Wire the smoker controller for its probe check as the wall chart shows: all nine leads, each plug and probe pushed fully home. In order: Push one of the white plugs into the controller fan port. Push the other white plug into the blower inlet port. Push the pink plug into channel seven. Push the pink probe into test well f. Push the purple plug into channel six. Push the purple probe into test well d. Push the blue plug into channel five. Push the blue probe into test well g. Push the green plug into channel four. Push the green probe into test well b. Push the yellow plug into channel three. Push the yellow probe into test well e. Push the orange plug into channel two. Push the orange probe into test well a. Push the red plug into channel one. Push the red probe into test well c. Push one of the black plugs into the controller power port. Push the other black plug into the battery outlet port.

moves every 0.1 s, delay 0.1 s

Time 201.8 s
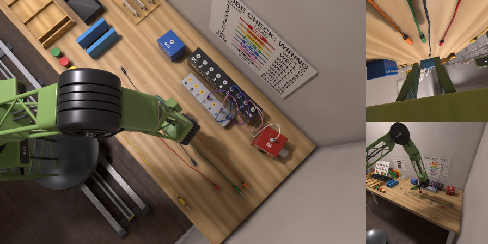C580 R459786325444557560427500432034e449644286

R500508500
R501504500
hold
hold
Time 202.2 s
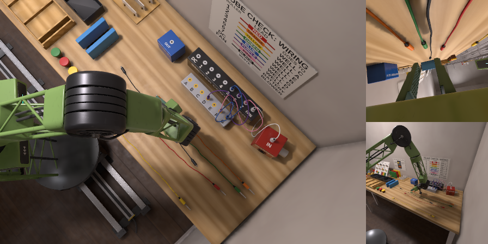C580 R459789325444557560426500432034e450646286

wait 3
R498502501500500500488
R496506503
R494512505
R492517506
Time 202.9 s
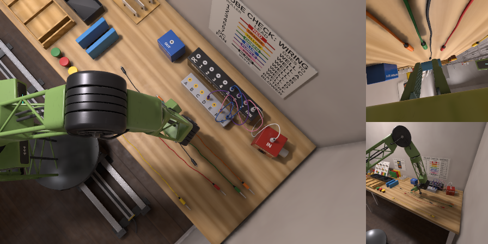C580 R458790325444557560426500432022e451648287

R493518505500499500500
R495517504
R498514502
R499511501
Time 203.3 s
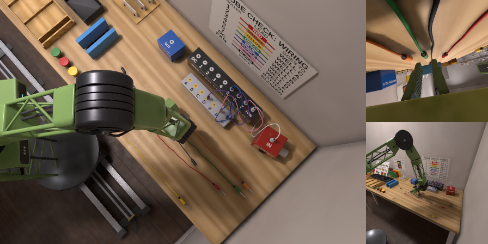C580 R455798327444557560427500432022e454653288

R500506500
R500503500500500500478
hold
R499501501
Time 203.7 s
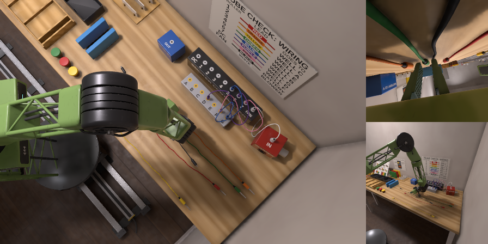C580 R455800328444557560427500432017e455655288

hold
hold
hold
hold
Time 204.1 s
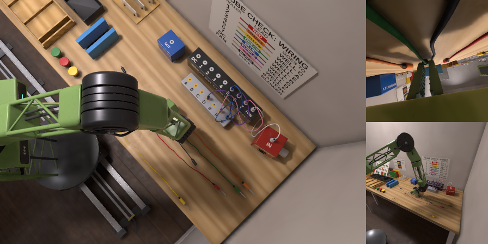C580 R455800328444557560427500432011e455655289

hold
R500498500
R500493500
R501481500499500499500
